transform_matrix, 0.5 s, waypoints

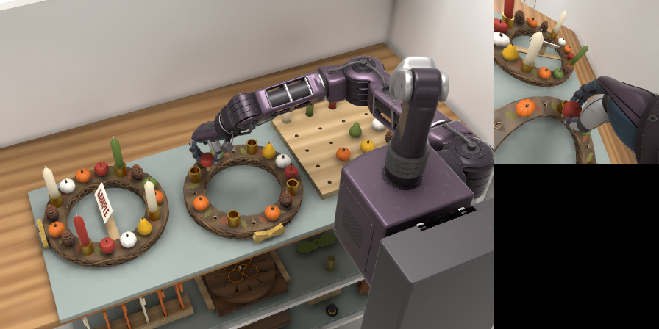R 494 198 1006, 0 0 -100, 76 65 0, 27, tips 13 19 104, 20 58 105, 5 58 105, -8 36 47, -18 35 42. Base. Camera -514 516 2074, 64 -27 -72, -40 -92 -1
matrix: -0.652 0.758 0.003 0.494 0.758 0.652 -0.002 0.198 -0.004 0.001 -1.000 1.006; gripper: 0.027; thumb: 0.013 0.019 0.104; index: 0.020 0.058 0.105; middle: 0.005 0.058 0.105; ring: -0.008 0.036 0.047; little: -0.018 0.035 0.042
base: 0.000 0.000 0.000

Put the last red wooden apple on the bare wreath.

matrix: -0.706 0.708 0.004 0.487 0.708 0.706 0.001 0.239 -0.002 0.004 -1.000 0.963; gripper: 0.011; thumb: 0.015 0.037 0.100; index: 0.019 0.049 0.103; middle: 0.005 0.050 0.102; ring: -0.008 0.035 0.048; little: -0.018 0.035 0.043
